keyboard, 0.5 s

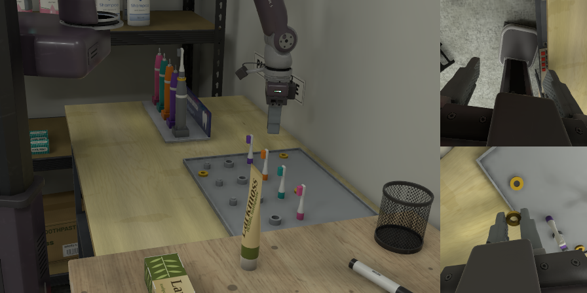R 156 467 1245, 1 100 0, -4 0 -100, 21. L -539 223 1412, 0 100 0, 100 0 -5, 94. Base. Camera 549, 2 39 92, 100 -5 0

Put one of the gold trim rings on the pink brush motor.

R> a73 r38 w83 q4 x21
